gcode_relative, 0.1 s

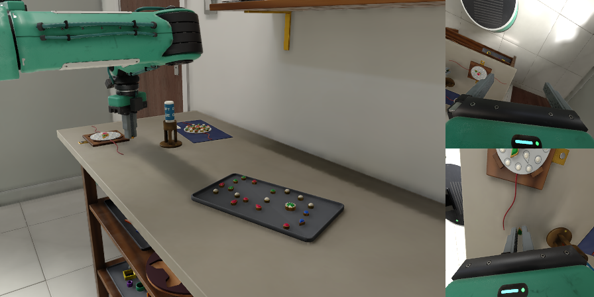R 567 -2 852, 0 0 -100, 98 17 0, 11. L 427 391 1111, 0 0 -100, 0 100 0, 110. Base. Camera -57 -948 1174, 70 64 -32, 67 -74 0

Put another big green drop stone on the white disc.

T1 G91 G1 X-0.2 Y23.4 Z-0.7 A0.0 B0.0 C0.5 S9.1
